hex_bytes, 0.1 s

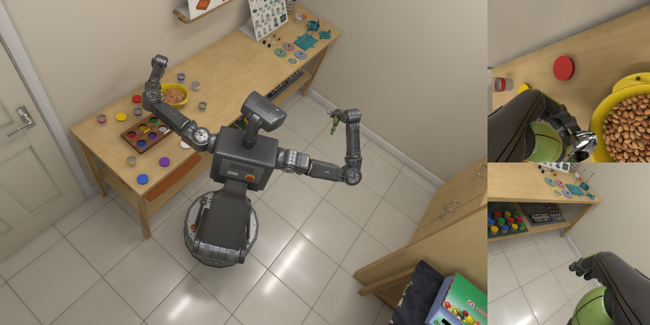R 709 1255 1095, 0 100 0, 17 0 99, 96, tips 15 -12 123, 21 106 124, 4 106 125, -13 107 122, -28 104 102. L -247 1463 1339, 40 86 -32, 91 -42 1, 0, tips 15 -42 124, 24 -53 125, 5 -52 126, -10 -42 56, -22 -42 51. Base. Camera 1551, 15 83 53, 98 -18 0

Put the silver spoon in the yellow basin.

8008008008008008000008008008008008008008008008008008008008008008008CE8B481B7EE7B088DFFF800800800800800800800800800800800800800800800800800800
